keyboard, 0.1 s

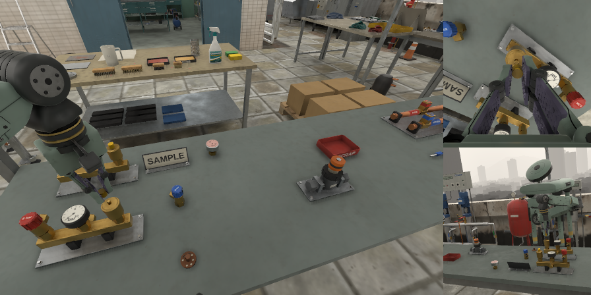R -264 351 275, 0 100 0, -63 1 -78, 14. Base. Head -7 40. Camera 538, 0 65 76, 100 0 0

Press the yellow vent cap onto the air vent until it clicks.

> f4 x13
